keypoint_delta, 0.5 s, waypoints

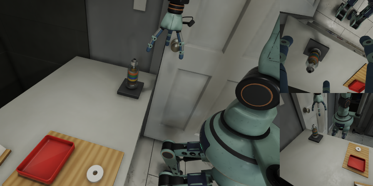R 149 246 645, 0 100 0, -24 0 -97, 142, tips 0 -82 147, 71 41 147, -71 41 147. Base. Camera 521, 8 62 78, 99 -13 0

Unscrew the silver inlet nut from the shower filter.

R502499499499501500499501500 B510499503
